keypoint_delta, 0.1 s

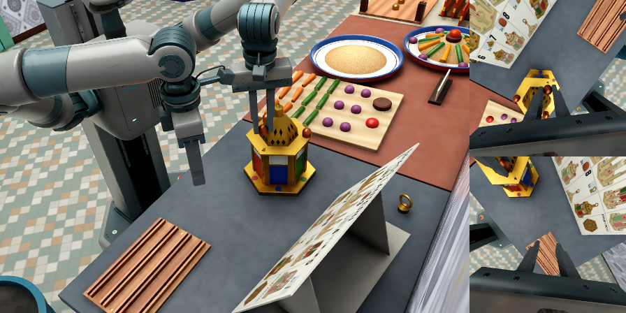R -122 554 577, 0 100 0, 23 0 -97, 42. L 21 585 746, 0 100 0, -100 0 -8, 22. Base. Camera 794, -5 67 74, 100 8 0

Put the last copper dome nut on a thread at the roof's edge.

R500500500499500500499500500 L501511501522500502478500498 B500500500
